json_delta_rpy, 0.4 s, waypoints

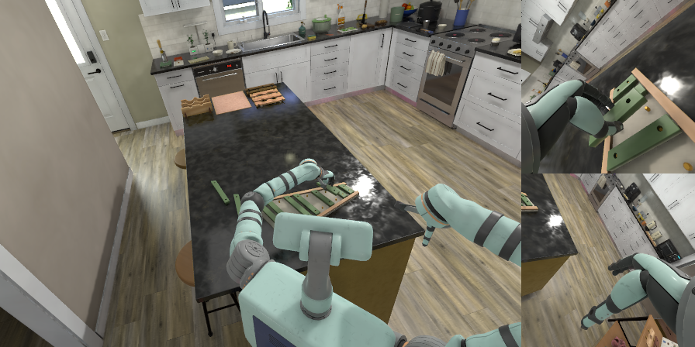R 378 -156 342, 0 0 -100, 98 -20 0, 81, tips 13 -10 103, 18 89 104, 3 90 105. L 682 299 74, 12 -3 -99, -97 21 -12, 22, tips 12 -21 104, 18 -55 105, 3 -55 104. Base. Camera -252 -161 976, 58 54 -61, 61 -78 -12

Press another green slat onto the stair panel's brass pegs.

{"right": {"position": {"x": -0.2, "y": 0.0, "z": 0.0}, "rotation": {"roll": 0.1, "pitch": 0.0, "yaw": 0.0}}, "left": {"position": {"x": 6.5, "y": -11.8, "z": -28.6}, "rotation": {"roll": -0.3, "pitch": 0.1, "yaw": -6.4}, "grip": 0.09, "thumb": {"thumb_x": 0.6, "thumb_y": -10.9, "thumb_z": -2.3}, "index": {"index_x": -0.6, "index_y": 6.8, "index_z": -1.9}, "middle": {"middle_x": 0.3, "middle_y": 3.5, "middle_z": -1.4}}, "base": {"forward": -0.1, "left": 0.1, "turn_left": 0.0}}
